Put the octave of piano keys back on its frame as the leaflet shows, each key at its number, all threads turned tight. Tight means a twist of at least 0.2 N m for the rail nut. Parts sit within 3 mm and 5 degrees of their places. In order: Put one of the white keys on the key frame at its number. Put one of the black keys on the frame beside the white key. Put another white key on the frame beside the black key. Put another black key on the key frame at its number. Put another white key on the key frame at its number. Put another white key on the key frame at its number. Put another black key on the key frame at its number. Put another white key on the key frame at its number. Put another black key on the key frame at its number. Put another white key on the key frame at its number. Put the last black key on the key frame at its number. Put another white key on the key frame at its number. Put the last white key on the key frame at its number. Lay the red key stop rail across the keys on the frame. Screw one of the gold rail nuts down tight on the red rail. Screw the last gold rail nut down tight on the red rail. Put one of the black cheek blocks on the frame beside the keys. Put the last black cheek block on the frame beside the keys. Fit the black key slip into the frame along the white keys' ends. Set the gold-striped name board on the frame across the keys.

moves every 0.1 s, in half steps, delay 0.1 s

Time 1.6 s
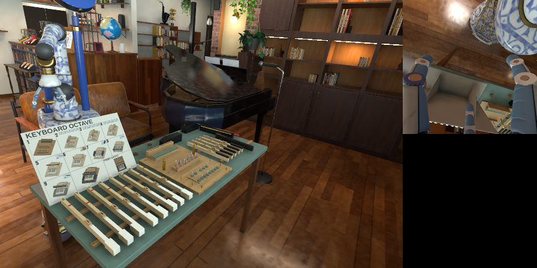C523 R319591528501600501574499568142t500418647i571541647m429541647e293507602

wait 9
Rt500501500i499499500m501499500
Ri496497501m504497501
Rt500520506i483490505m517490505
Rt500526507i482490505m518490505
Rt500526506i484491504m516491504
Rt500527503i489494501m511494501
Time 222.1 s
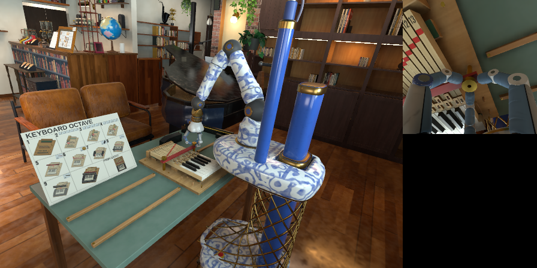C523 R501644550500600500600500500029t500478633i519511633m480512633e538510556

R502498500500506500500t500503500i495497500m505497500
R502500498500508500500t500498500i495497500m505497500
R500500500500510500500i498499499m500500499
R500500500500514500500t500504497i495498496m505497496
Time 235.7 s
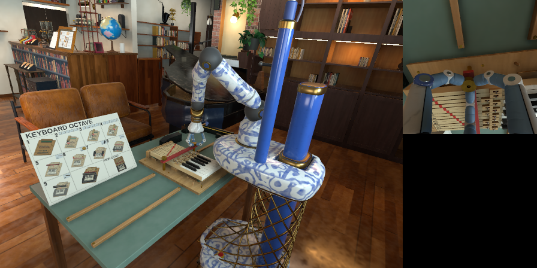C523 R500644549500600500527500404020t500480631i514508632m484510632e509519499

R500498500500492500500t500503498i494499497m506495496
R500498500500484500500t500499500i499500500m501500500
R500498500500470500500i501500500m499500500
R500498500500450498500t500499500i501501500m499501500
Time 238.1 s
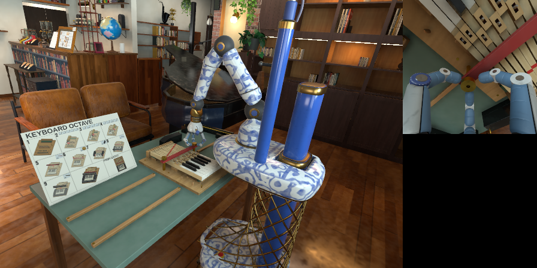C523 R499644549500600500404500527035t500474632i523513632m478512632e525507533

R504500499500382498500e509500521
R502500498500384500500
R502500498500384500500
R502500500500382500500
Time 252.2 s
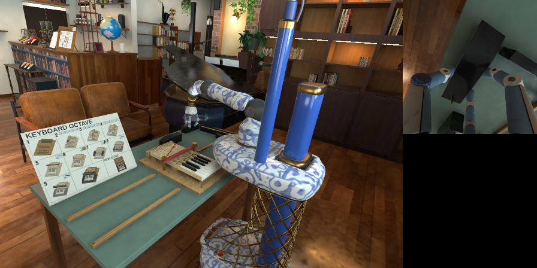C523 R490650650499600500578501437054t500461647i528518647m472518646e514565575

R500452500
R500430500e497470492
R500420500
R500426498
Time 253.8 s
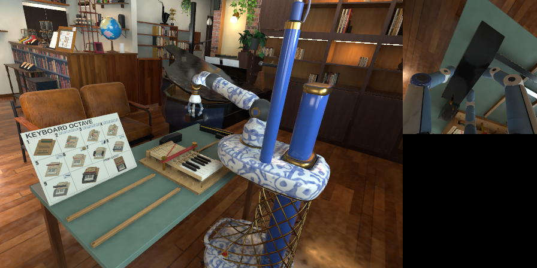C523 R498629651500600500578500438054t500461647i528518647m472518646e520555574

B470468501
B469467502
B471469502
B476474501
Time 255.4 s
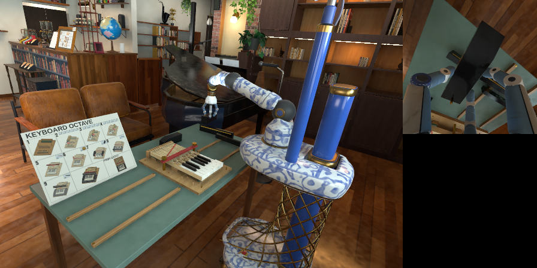C523 R525629651500600500587500451054t500461647i528518647m472518646e548552576

R501496411498404498500
R502496405498398498500
R502496405498396498500
R502496403498394498500
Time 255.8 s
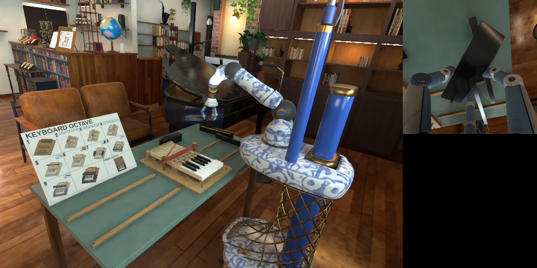C523 R525629632500600500598500519054t500461647i528518647m472518646e544537561

R502496405498394500500e515438445
R500496405498396500500e520442448
R500496405498396498500
R500496405498396498500
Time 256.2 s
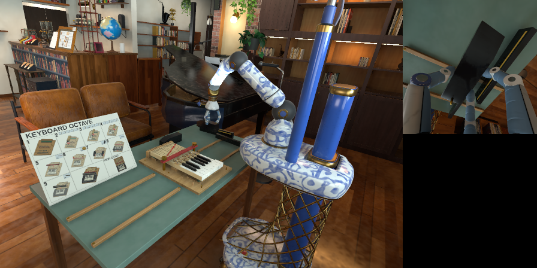C523 R525629612500600500558500582054t500461647i528518647m472518646e547523549

R500496405498396500500
R500498405498396500500
R500498403498396498500
R500498403498396498500
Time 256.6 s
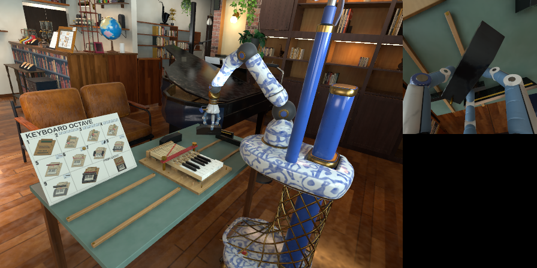C523 R525629591500600501484499599054t500461647i528518647m472518646e555512542

R500496405498396498500
R500496405498396498500
R500498403498396498500
R500500403496398500500
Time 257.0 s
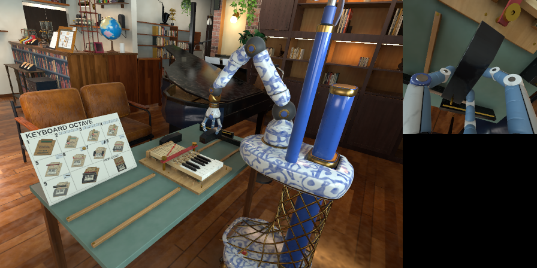C523 R525629571501600501420500560054t500461647i528518647m472518646e562505536

R500502403496398498500
R500508403498398498500
R500520403498396498500
R500530405498398500500
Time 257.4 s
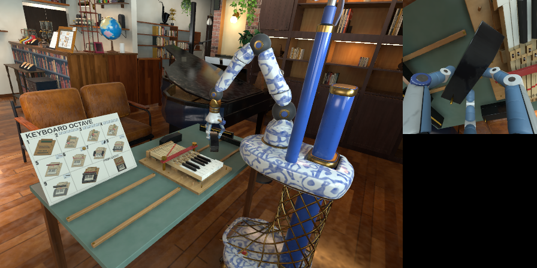C523 R525630551501600501401501488054t500461647i528518647m472518646e567501531

R501540409498404500500
R502544418498414500500
R501538440498436498500
R500524464498462500500
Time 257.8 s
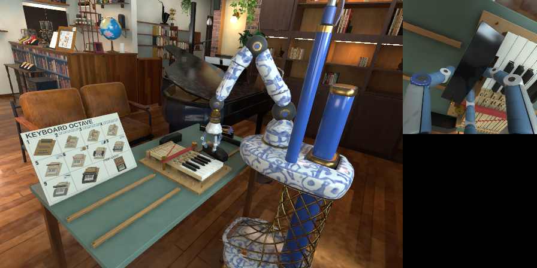C523 R525639533501600501430501429054t500461647i528518647m472518646e562504528

R500508482500482500500
hold
R500498500
R500500502498502500500
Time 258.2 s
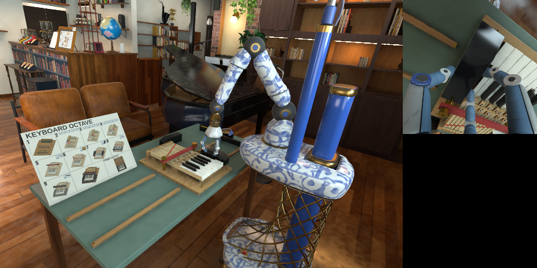C523 R525641529501600502439502420054t500461647i528518647m472518646e559505527

hold
R500498500
hold
R494502497498500498500
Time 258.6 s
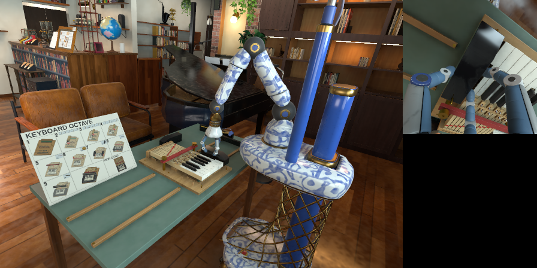C523 R525641530501600501439501421054t500461647i528518647m472518646e559505528

R491506495499500496500
R493512495
R498516498
R500516500
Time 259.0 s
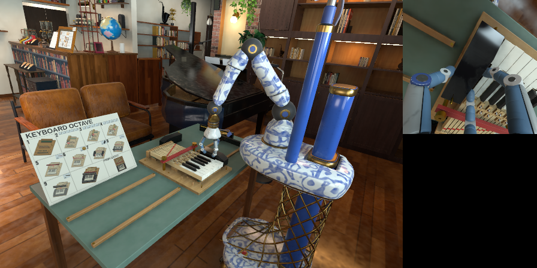C523 R524643529503600500439502421054t500461647i528518647m472518646e557507528

R500512500
hold
hold
hold
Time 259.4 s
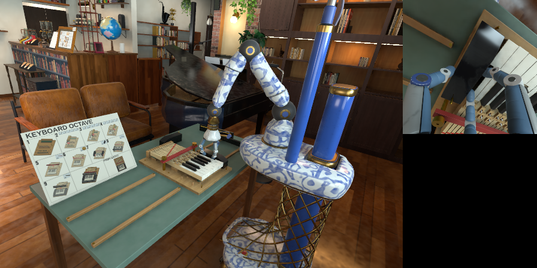C523 R524646529503600500439502421054t500461647i528518647m472518646e555509528

Rt500485499i512507500m488507500
Rt500479499
Rt500478499i512507500m488507500
R500502500t500493499i507504499
R500502500t500506500m498502500
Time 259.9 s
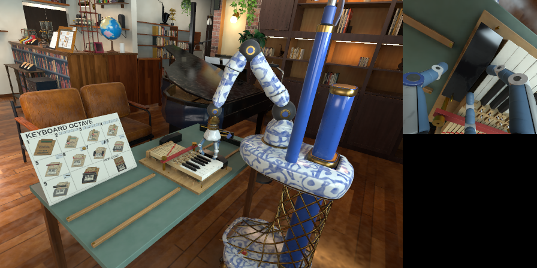C523 R524645529503600500439502421081t500443647i538522647m462522646e555509528

Rt500511501i501502500m500501501
Ri497501501m503501501
Rt500505500i493500501m505501501
Rt500502500i490499501m507500500
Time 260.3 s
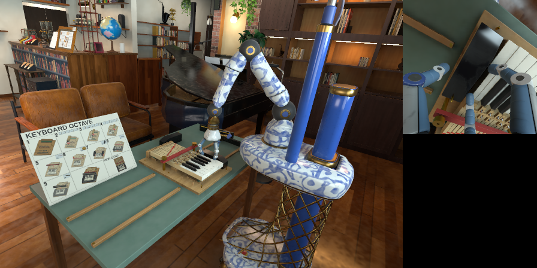C523 R524646529502600500439502421078t500450647i540523647m461522647e555509528

Ri490499500m507500500
hold
Ri506500499m496500499
R500498500t500501500i511502499m490502500
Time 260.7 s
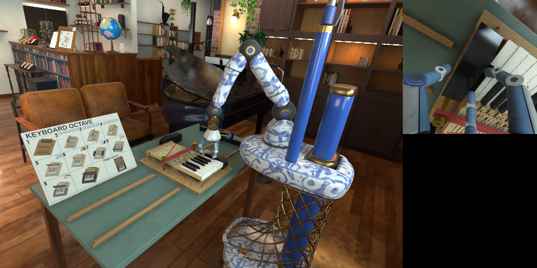C523 R524646529503600500439502421066t500452647i530522648m468522647e555509528

R500486500m489503500
R500470502m494502500
R497444506500498500500e543468495
R486424512500492500500i501500500e555464497
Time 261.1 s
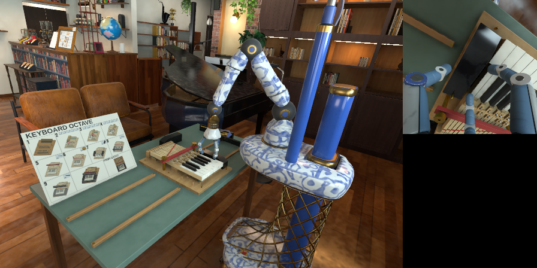C523 R524643529503600500439502421078t500453647i540524647m459524647e557507528

R463436538500472500500m501500500e532482516
R440464565500454500500
R423488581500444498500
R419498585500442500500
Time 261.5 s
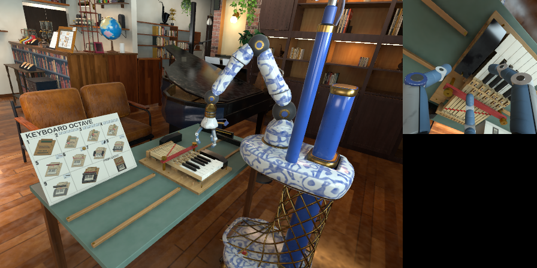C523 R517630536502600500455501411078t500453647i541524647m459524647e563503531

R421504583500442502500
R421508583502442502500
R421514583502442502500
R421520583502442502500
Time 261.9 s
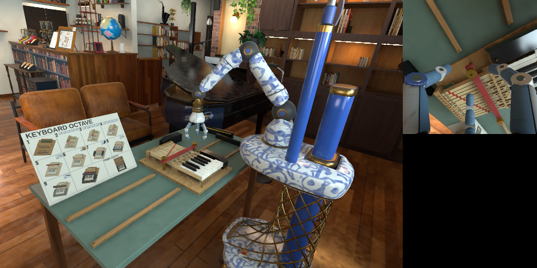C523 R500631554502600500496500400078t500453647i541524647m459524647e556512544

R423524583500444502500
R423526581500444502500
R421528583500442502500
R422528581502444502500
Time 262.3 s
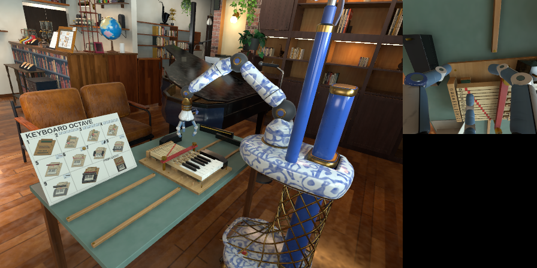C523 R483635571502600500537499407078t500453647i541524647m459524647e548527557

R428528576501448504500
R437524567501454504500
R453518551502466502500
R470512529502478502500
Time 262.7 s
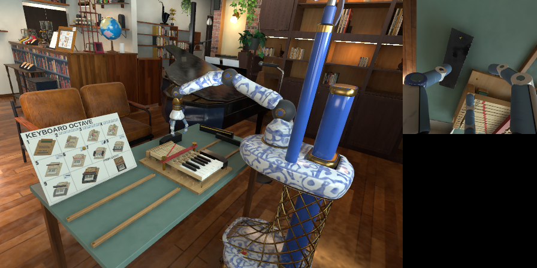C523 R468640587501600500569499428078t500453647i541524647m459524647e540549564

R486506512502488502500
hold
R498500500
R498500500
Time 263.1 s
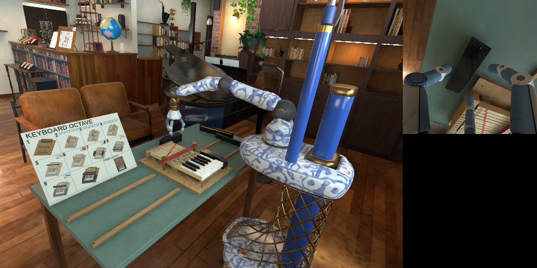C523 R464642591500600500577500436078t500453647i541524647m459524647e537557564

hold
hold
R497508496
R495516493
R493528491
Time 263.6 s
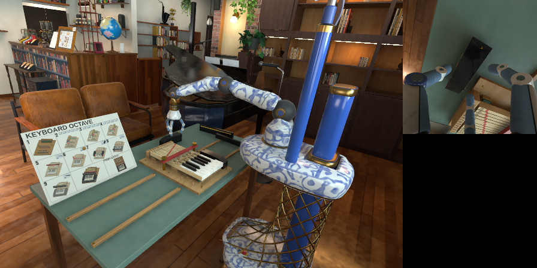C523 R464643591500600500577500436078t500453647i541524647m459524647e537557564

R495534491
R497532496
R500524500
hold
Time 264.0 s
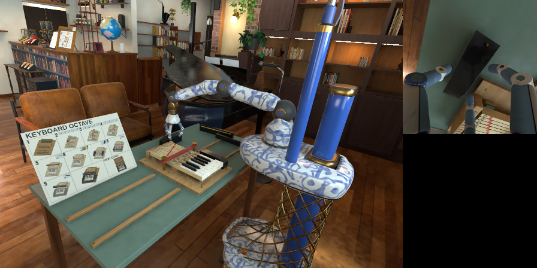C523 R463649589500600500577500436078t500453647i541524647m459524647e535561563

hold
hold
R500500500t500510500i489493500m511493500
hold
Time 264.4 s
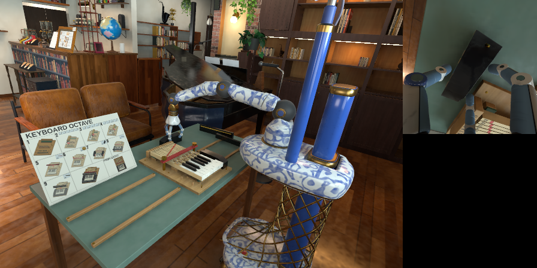C523 R463650589500600500577500436078t500453647i540523647m460523647e535562563

hold
Rt500505499m505497500
Rt500507498i495497499m505496499
Rt500510498i494496499m507495499
Rt500512497i493494498m507493498
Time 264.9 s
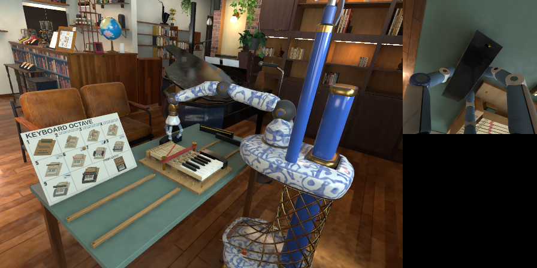C523 R463651589500600500577500436058t500460647i531518647m470519647e535562563

Rt500513497i493493498m507492498
Rt500514496i495492498m504491498
Rt500515496i497491498m503490498
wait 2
R500484500
R500468498500504500500
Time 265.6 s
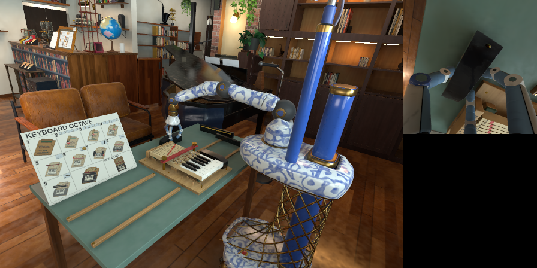C523 R463651589500600500577500436054t500461647i528518647m472518647e535562563

R501442488500516500500
R507424473500534500500
R513424447500562500500
R519436426500588500500
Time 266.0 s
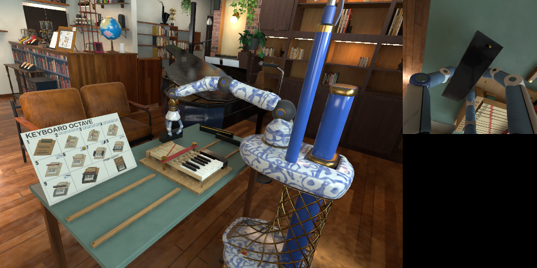C523 R463640587500600500568500427054t500461647i528518647m472518647e537553562

R520446416500602502500
R521450414498604502500
R521454414498604500500e510432435
R521456414498604500500
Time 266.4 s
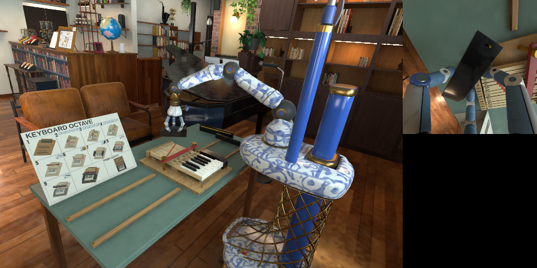C523 R468629571499600501506501400054t500461647i528518647m472518647e541534553

R521462412498604500500
R523470414498604500500
R523482414498606498500
R521490414498604498500
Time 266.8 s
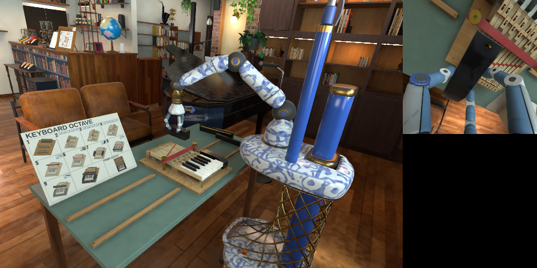C523 R472621553499600500435500424054t500461647i528518647m472518647e543522539

R521494414500604500500
R523496414500604500500
R523498414498604500500
R522500416498604500500
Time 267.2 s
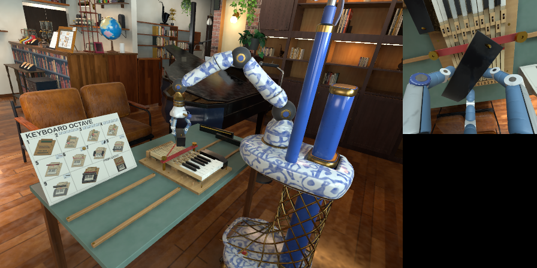C523 R477620535500600501400500490054t500461647i528518647m472518647e546516525

R522498416500604500500
R522498416500602500500
R522496416498604502500
R522498416498604502500
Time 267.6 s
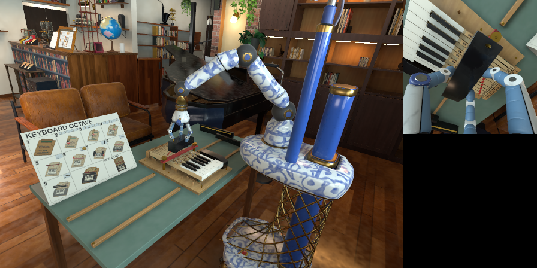C523 R481620517500600500421500562054t500461647i528518647m472518647e549514512

R522498416498604500500e521498430
R523498414498602500500
R523500414500602500500
R522504416500604500500
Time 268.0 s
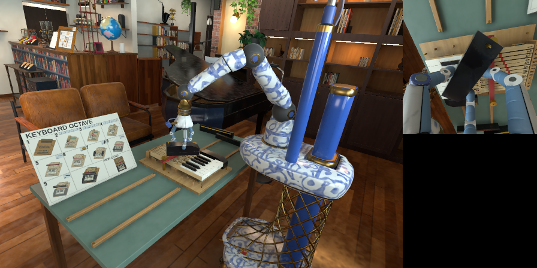C523 R486620499500600499485501599054t500461647i528518647m472518647e553513498

R522528422500596500500
R518554434498584502500
R511576457498554502500
R506584483500524500500
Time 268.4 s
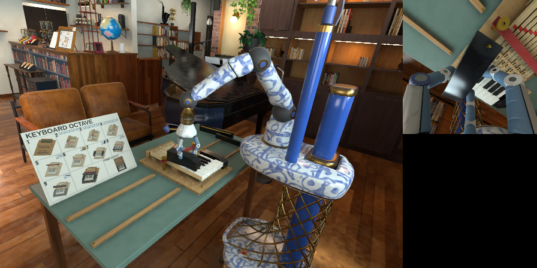C523 R490626483499600499552501585054t500461647i528518647m472518647e556516485

R502568498
R502542500
R502518500
hold
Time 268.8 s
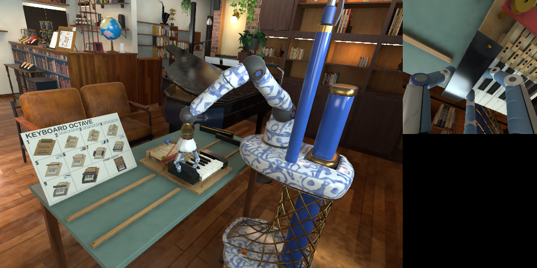C523 R490640481500600500561500579054t500461647i528518647m472518647e551524481

hold
hold
R503500504
R507504507
R511506509
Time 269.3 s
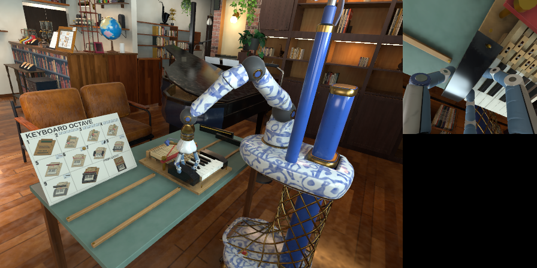C523 R491641481499600500561501579054t500461647i528518647m472518647e551524481

R511508509
R507510507
R504514502
R502514500
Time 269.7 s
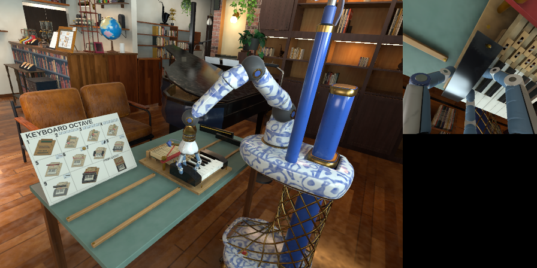C523 R493643483499600500561501579054t500461647i528518647m472518647e550524482

R500510500
R500504502
hold
Rt500502500i504498500m497499500
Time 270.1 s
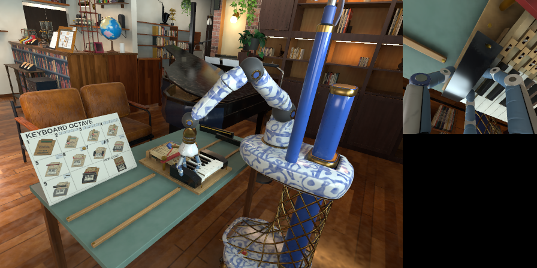C523 R493646483499600500561501579054t500461647i527518646m472518647e549525481

Rt500504500i505498500m496498500
Rt500493500i511504500m489504500
Rt500489499i513506500m488505499
Rt500484498i512507499m488506499
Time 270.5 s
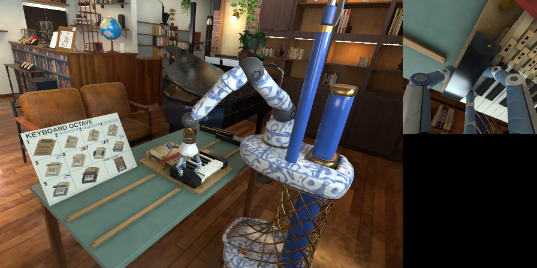C523 R493646483499600500561501579061t500459647i532519647m468519647e549525481

R500502500t500494499i511509499m496504500
Rt500502500i505507499m502501500
Rt500507501i497505501m505499501
Ri489501501
